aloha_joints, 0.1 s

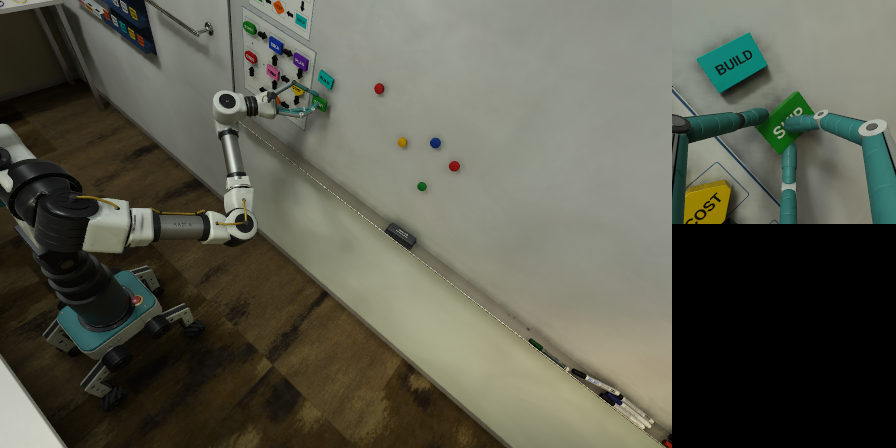R joints 67 28 -54 101 -21 -87 -139, 818 -248 1152, 89 -45 -3, -23 -38 -90, 23, tips 0 -23 199, 6 3 194, -18 17 199. Torso joints 254. Base. Camera 22 -830 1819, 55 26 -79, 63 -76 19
[1.167, 0.492, -0.950, 1.760, -0.370, -1.521, -2.424, 0.13, 0.000, -0.023, 0.199, 0.006, 0.003, 0.194, -0.018, 0.017, 0.199, 0.254, 0.000, 0.000, 0.000]

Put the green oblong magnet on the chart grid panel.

[1.157, 0.499, -0.949, 1.793, -0.374, -1.545, -2.430, 0.08, 0.000, -0.018, 0.198, 0.014, 0.008, 0.197, -0.016, 0.004, 0.197, 0.254, 0.000, 0.000, 0.000]
